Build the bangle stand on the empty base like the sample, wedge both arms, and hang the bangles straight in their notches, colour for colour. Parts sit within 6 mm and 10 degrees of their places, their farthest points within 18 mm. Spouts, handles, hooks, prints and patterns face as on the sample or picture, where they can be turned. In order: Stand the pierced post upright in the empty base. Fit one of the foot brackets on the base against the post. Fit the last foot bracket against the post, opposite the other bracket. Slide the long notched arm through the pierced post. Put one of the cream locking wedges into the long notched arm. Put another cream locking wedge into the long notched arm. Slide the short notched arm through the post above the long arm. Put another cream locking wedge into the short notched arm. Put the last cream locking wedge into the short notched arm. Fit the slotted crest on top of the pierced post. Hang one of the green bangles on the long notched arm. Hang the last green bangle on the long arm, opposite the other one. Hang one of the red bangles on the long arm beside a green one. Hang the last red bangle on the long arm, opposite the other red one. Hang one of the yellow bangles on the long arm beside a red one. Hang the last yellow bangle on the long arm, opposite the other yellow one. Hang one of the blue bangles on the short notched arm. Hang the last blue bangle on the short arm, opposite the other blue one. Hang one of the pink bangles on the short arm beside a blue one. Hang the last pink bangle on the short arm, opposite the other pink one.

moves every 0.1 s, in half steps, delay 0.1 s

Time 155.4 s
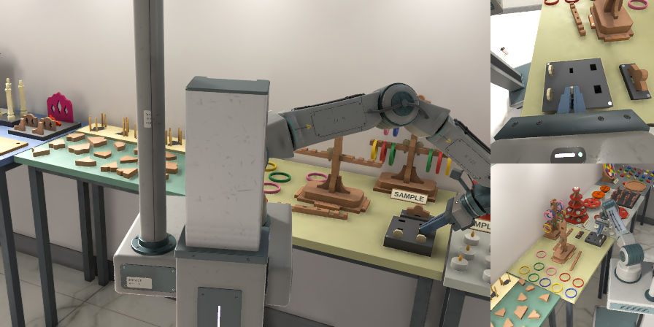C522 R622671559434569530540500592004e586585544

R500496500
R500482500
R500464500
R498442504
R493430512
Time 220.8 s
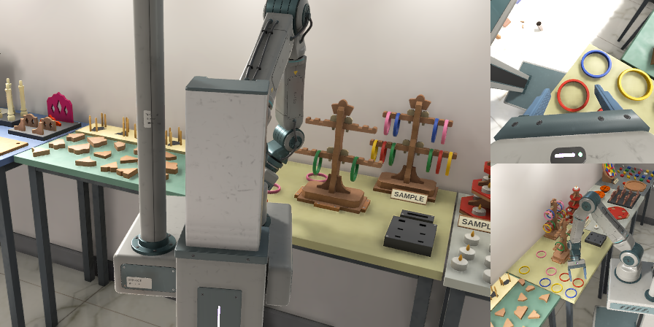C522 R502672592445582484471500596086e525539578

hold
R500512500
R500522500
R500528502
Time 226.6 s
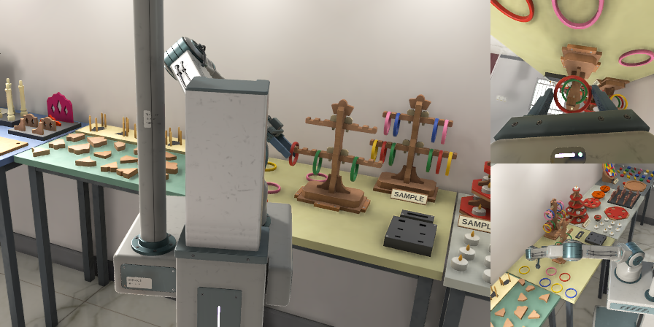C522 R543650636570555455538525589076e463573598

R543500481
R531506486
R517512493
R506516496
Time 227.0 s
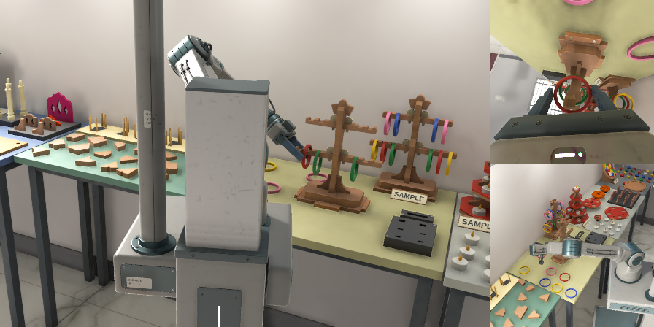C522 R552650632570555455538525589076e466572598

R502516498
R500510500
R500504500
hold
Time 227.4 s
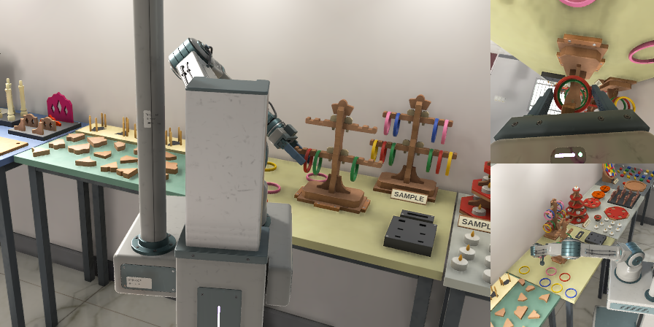C522 R552653631570555455538525589076e467574599

hold
R500500500500500500514
hold
hold
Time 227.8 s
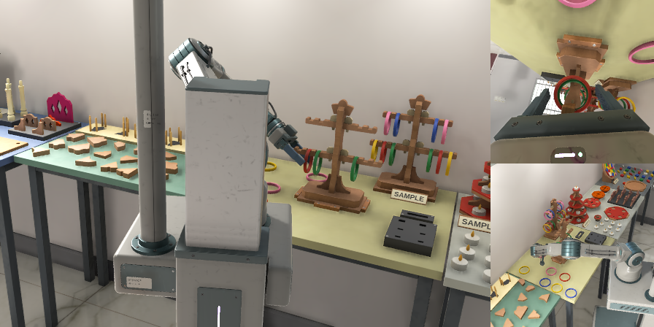C522 R552653631570555455538525589090e467574599

hold
R492498505
R473496512
R454496521500500502500
R438496526504500504500
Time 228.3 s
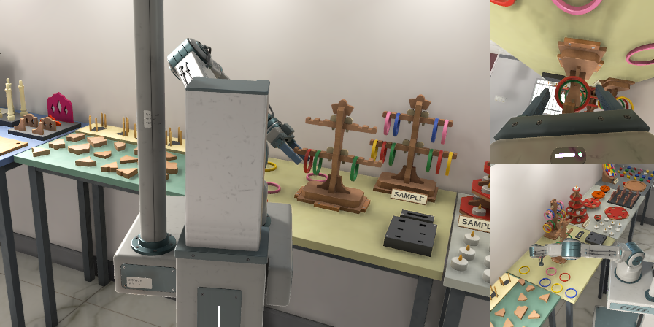C522 R549653633570555455538525589090e466574599

R435502517511500511500
R436512500519500519500
R438526476524502526497
R435538453528502528500
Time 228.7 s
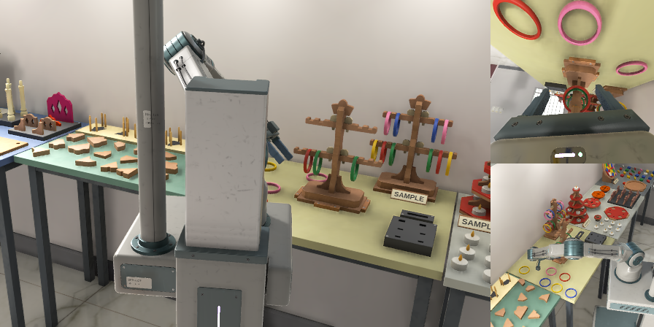C522 R535654635564566461535520591087e462569595

R430544439528500530500
R427544431528500530500
R434544433528502530500
R448544444526502528500
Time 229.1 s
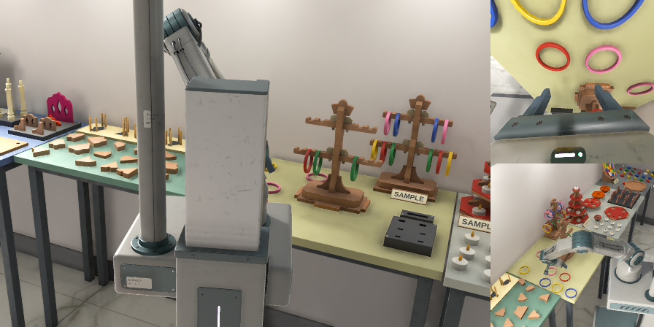C522 R521664622547585476533508594087e459554585

R467538462520502523500
R483532479515502517500
R495522492509500511500
R498510498504500506500
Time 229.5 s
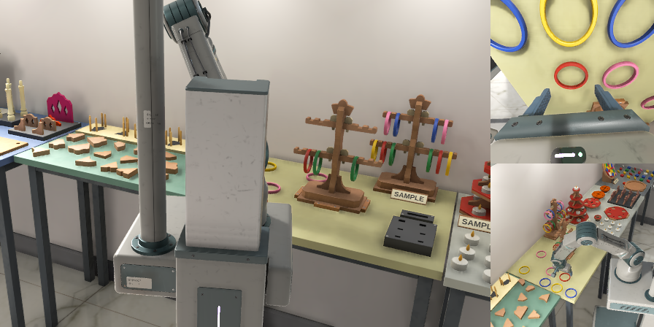C522 R515671615534593488533500594087e464545581

hold
hold
R502512500
R502524500
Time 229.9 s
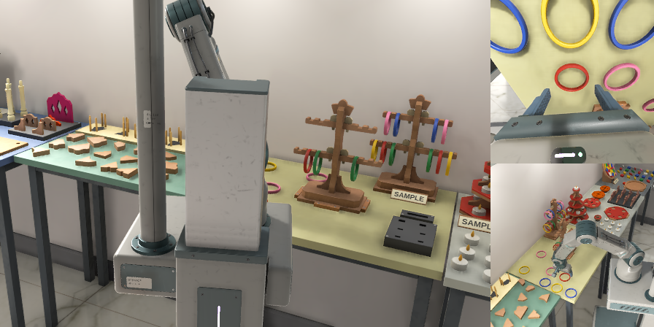C522 R514672615532594489533500594087e466545581

R500528500
R500524500
R500520500
R500518500
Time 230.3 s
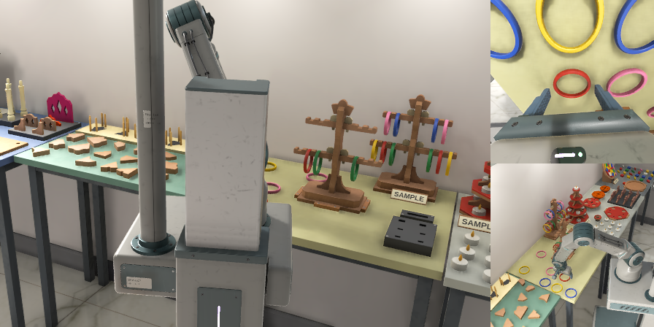C522 R515678615532594489533500594087e466548584

hold
hold
hold
R500500500500500500496
hold
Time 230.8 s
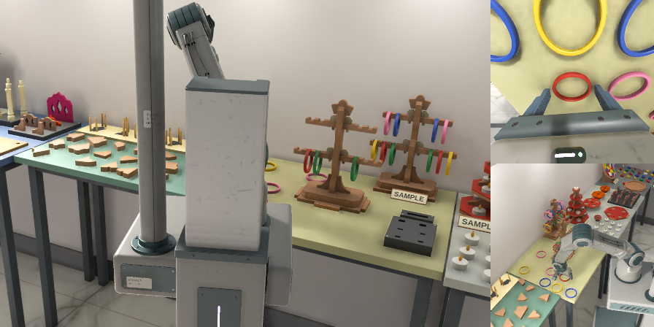C522 R514680615532594489533500594087e466550586

R500500500500500500496
hold
R502500500500500500496
hold
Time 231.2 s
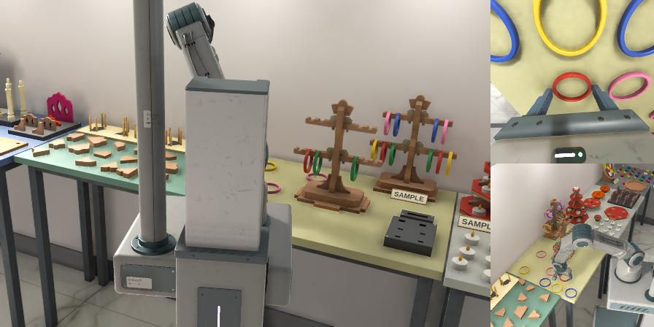C522 R514680615532594489533500594079e466550586

R500500500500500500496
hold
R500492500502500500496
R500476500
R502466500502498506500
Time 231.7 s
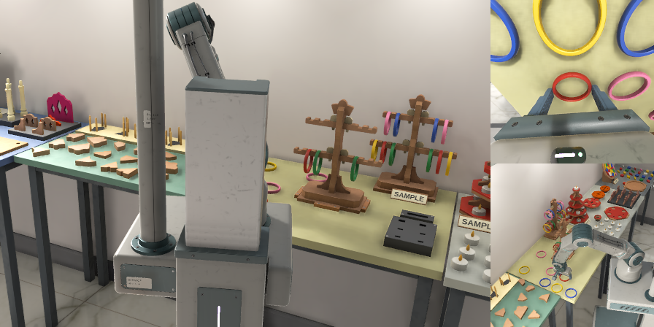C522 R514679615532594489533500594075e466549585

R504468496503498514500
R513468493506498523500
R521462487510498529500
R534456478512496533500
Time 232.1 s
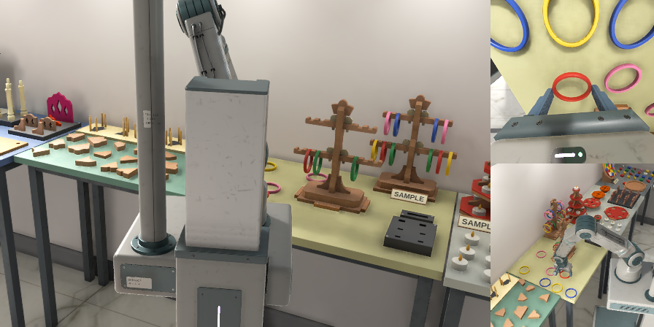C522 R516672614524597492532500595075e475541581

R548452471512494535500
R560452468514496535500e633450437
R569456465514496533500e617464436
R575464459514494533500e608478439
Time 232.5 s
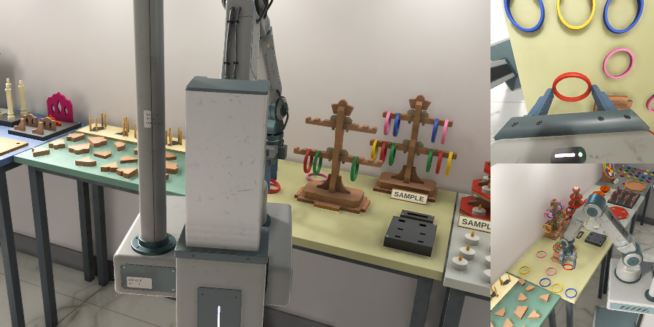C522 R525663609500600501529499596075e503528570

R583470460514494533500e606490445
R591476460516496531500e601502455
R595484461516496529500e599514465
R597492463516494529500e600526469
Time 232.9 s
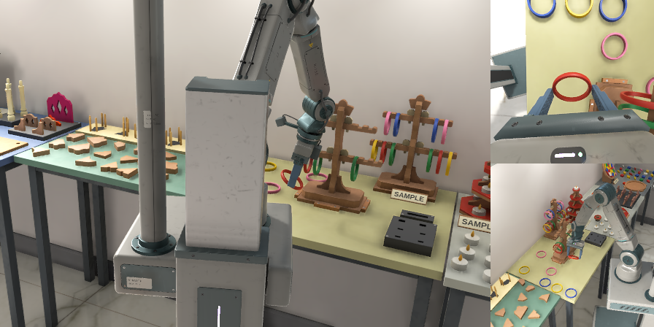C522 R543656601477597511526495596075e525525558

R599498467516494529500e600536473
R600502471516496527500e600546479
R600506475516496525500
R600512481518496525500
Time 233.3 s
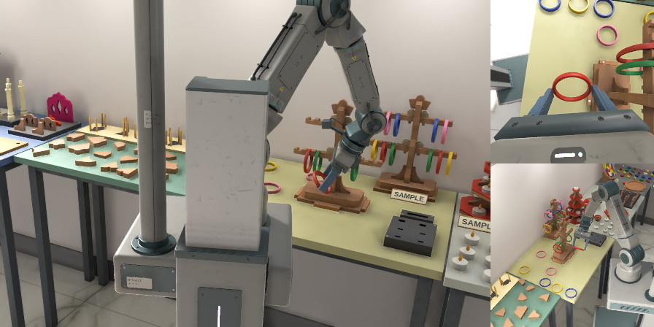C522 R563655593457588521524489596075e545532553

R601514487520496525500
R603514493520496525500
R602512501522498526500
R599508513524498526500
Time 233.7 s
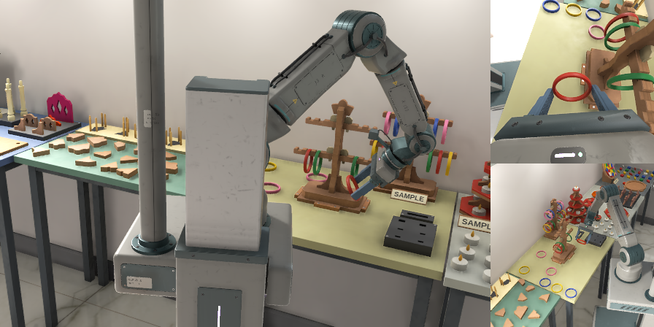C522 R585657590440575530523480595075e566548549

R595500525526498526500
R584490536528498524500
R569478547530500524500
R546468553531502522500
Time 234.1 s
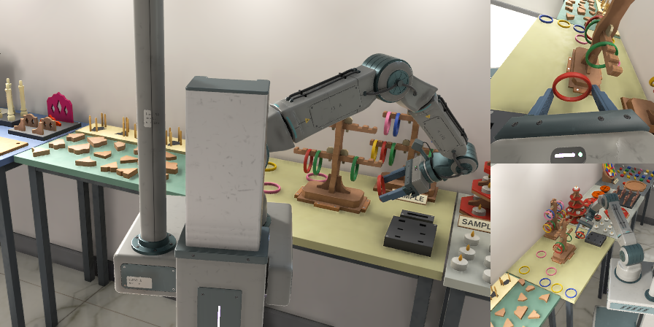C522 R605657594427555540526468591075e582572545

R522462554531502518500
R503464548527502514500
R492478535519502509500
R488490523512502507500
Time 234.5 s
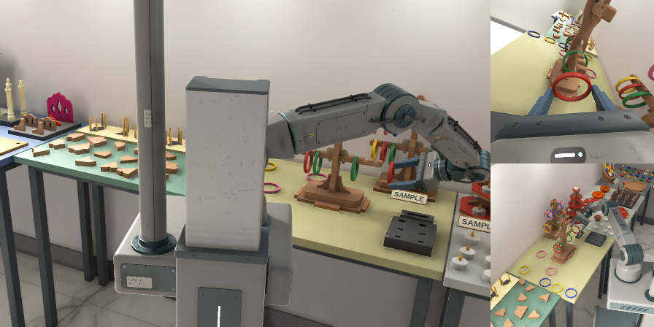C522 R611650604421535550532454583075e587587543

R491496509506502502500
hold
hold
R500500500500500500500
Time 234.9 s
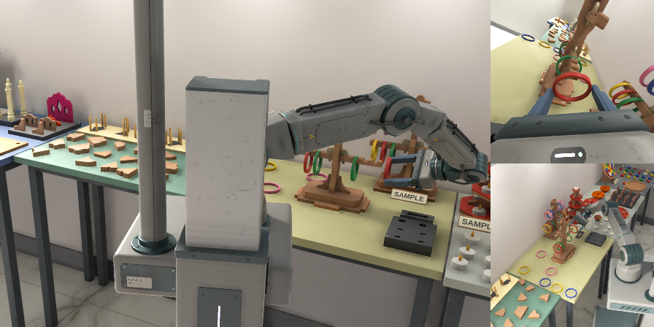C522 R609649607421530553534450579075e587587543

R492500505
R477500510
R461498517500498500500
R450498521
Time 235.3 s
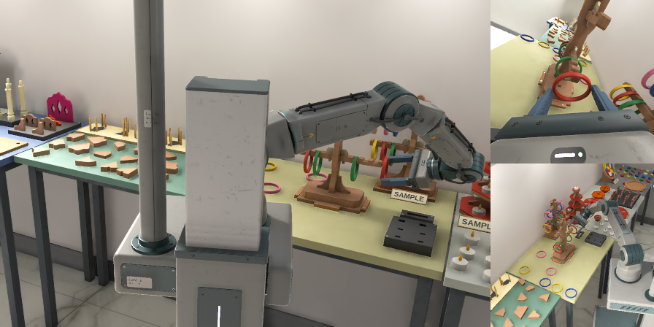C522 R606649609421530553534450579075e586585544

R448500522
R452502521
R463506517
R479512509
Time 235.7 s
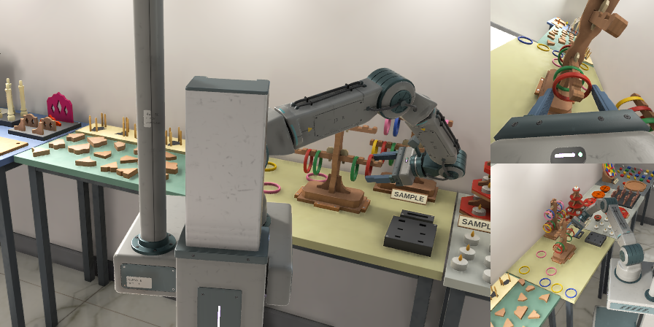C522 R596649613420530553534450580075e583578546

R492516503
R498516500500502500500
R498512498500504500500
R500506498
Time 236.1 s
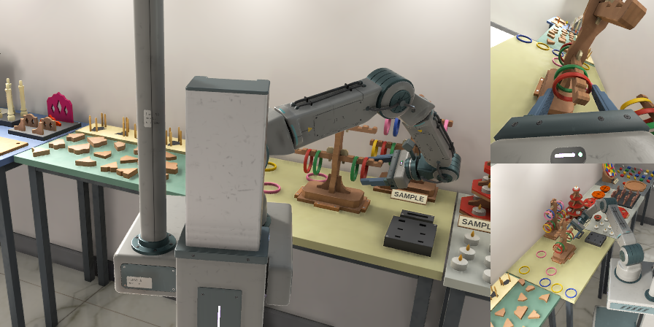C522 R594653614421530553534450579075e583578547

hold
hold
hold
R498500500500500500514
hold
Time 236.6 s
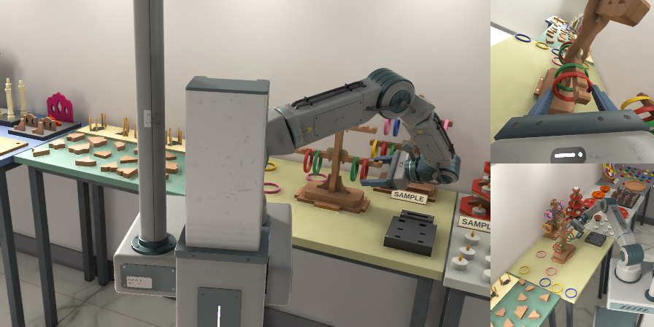C522 R594653614421530554535450579075e583578546

hold
hold
R508500497
R525498488
R544494479
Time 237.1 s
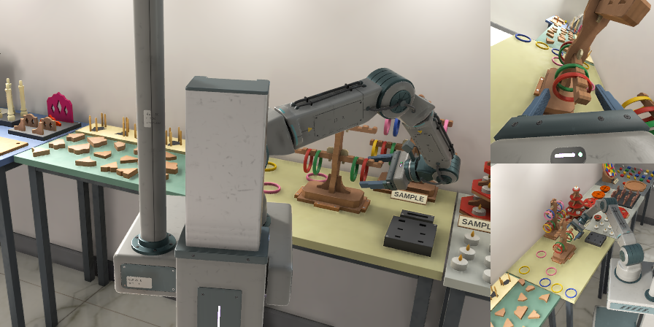C522 R594653614421530554535450579089e583578546

R558492474500502496500
R564478474499508490500
R562448478495514482500
R555420488494518476500
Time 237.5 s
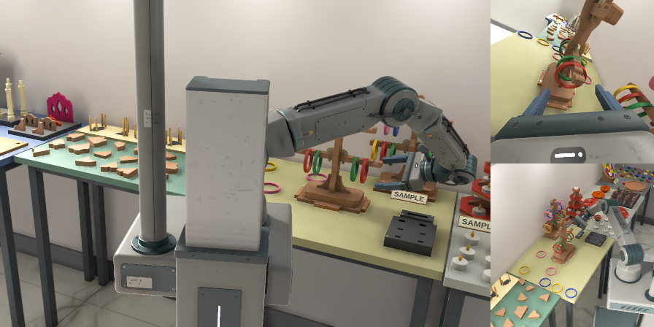C522 R605651609424533556535449578089e585582543

R542404501494516476500
R529398520494514477500
R513400541491514479500
R498408558489514481500
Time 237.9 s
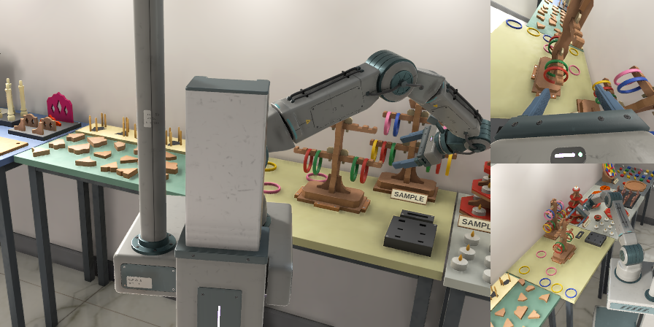C522 R615632609437547562535446577089e580564540

R483422573489512483500
R470438584491510485500
R456458589489508487500
R446476590489506489500
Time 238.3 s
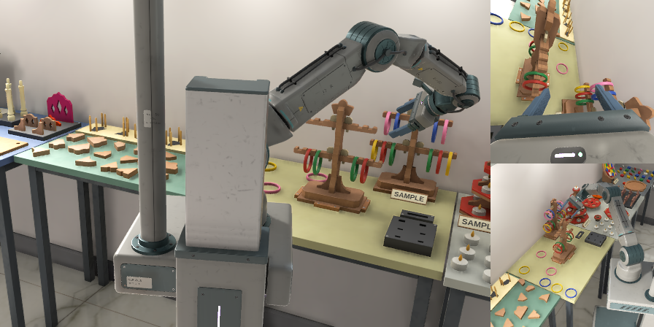C522 R612615623450559563535447577089e569551546

R439492592489506489500
R434506590489506491500
R428516585489504491500
R426524581488504493500
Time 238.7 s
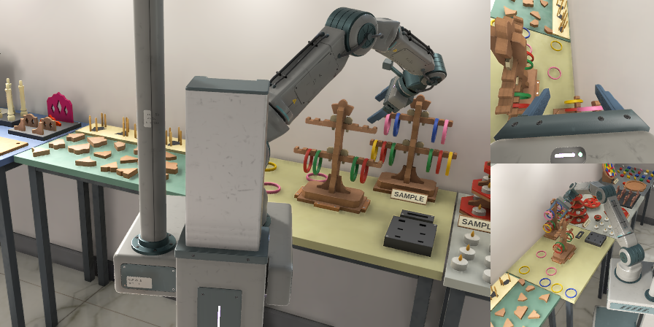C522 R600612642457568560535452580089e559545556

R425532575488504493500
R423540571488502493500
R421544567488502495500
R419548565488502495500
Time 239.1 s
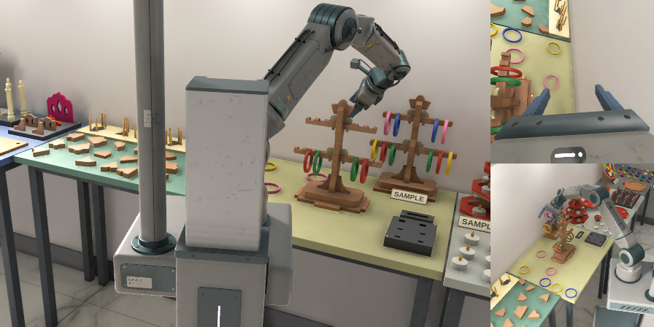C522 R583619659462575555535457583089e550544566

R420552561488502495500
R418556554488502495500
R418560550486502497500
R419562546486502497500
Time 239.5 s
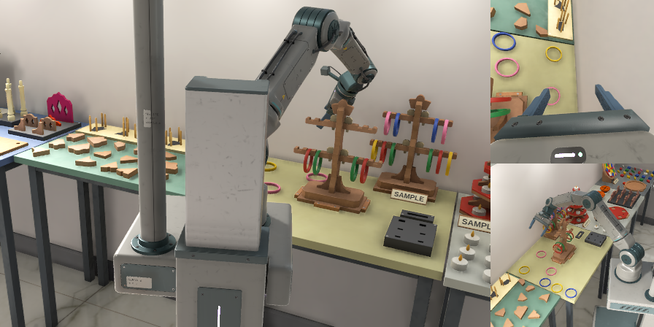C522 R566630672465580548535463586089e542548576

R417566542486500497500
R417568538486500497500
R417572534484500497500
R418576530482500497500
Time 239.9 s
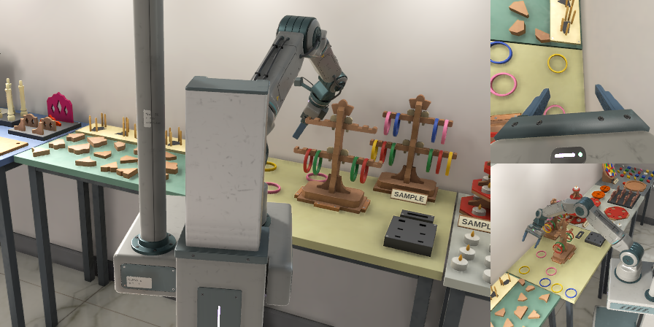C522 R549644681467585540535472589089e533554587

R418578524480500499500
R425578519478500498500
R431580513474498498500
R445570510474498500500
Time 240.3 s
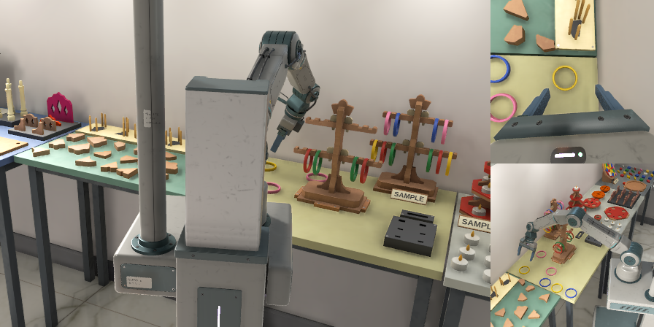C522 R532660687468591527534484593089e523566598

R468550506480498501500
R488528501488500501500
R496510498494500500500
hold
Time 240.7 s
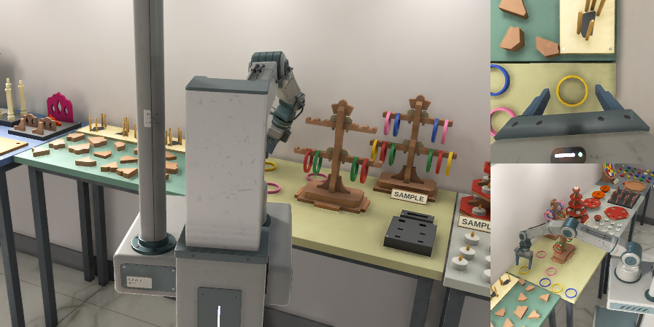C522 R524671688468594513533499594089e518579604

hold
hold
R500512500
R500524500
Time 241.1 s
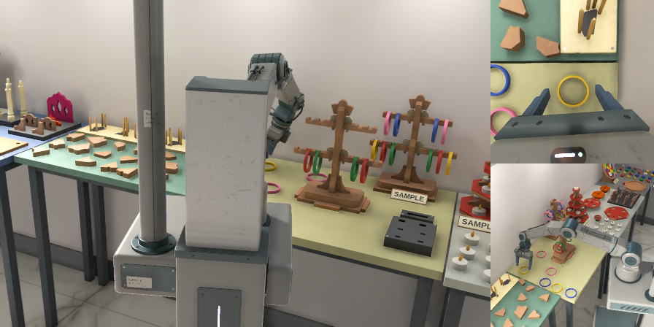C522 R524672688468594512533499594089e518580604

R500530500
R502526500
R500520500
R500516500
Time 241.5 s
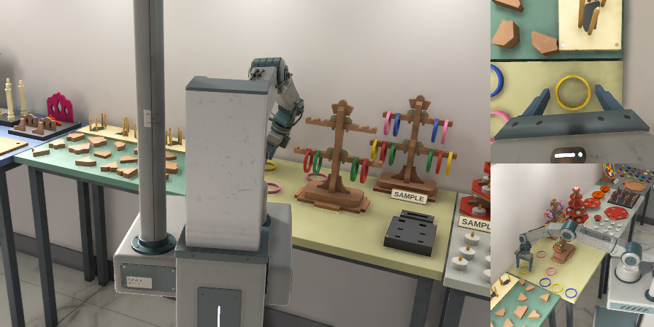C522 R524677688468594512533499594089e518583605

hold
R500502500
R500500500500500500496
hold
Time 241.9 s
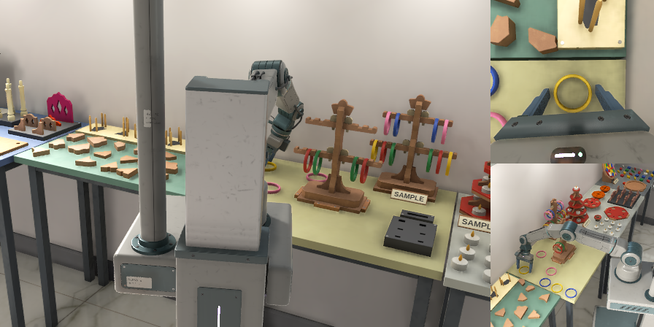C522 R524679688468594512533499594089e519585606

R500500500500500500496
hold
R500498500500500500496
hold
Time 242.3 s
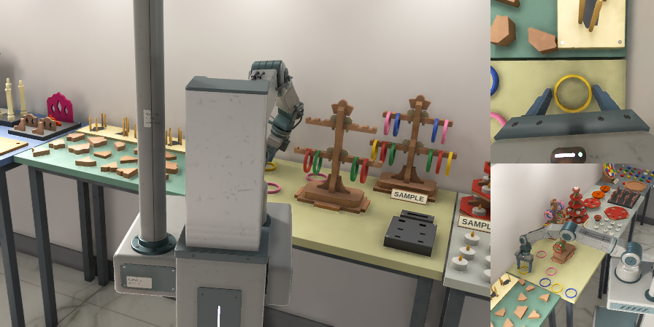C522 R524679688468594512533499594081e519585606

R500500500500500500496
hold
R500498500
R500484500
